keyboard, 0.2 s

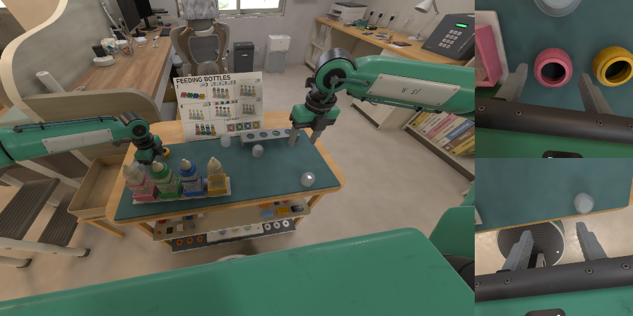R 205 348 364, 0 100 1, 99 0 16, 61. L -333 531 412, 0 100 0, 7 0 100, 71. Base. Camera 1286, 0 76 64, 100 0 0

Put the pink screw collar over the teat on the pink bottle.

L> f16
